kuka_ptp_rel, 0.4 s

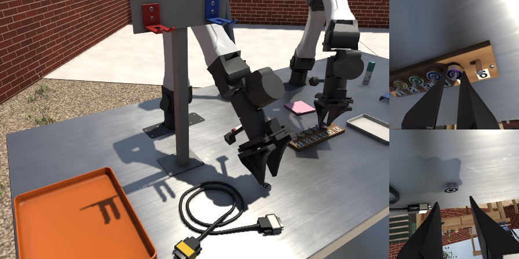R joints 4 -1 135 2 90 0, 428 -276 833, 68 4 -73, -6 100 0, 42. L joints 41 22 99 44 90 1, 352 51 831, 21 -17 -96, 64 77 0, 21. Camera 765 -709 1276, -70 49 -52, 57 82 0

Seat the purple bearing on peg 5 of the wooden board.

L: PTP_REL {A1 -0.12, A2 0.82, A3 0.16, A4 -0.50, A5 -0.25, A6 0.10}
L: GRIP(10.8)
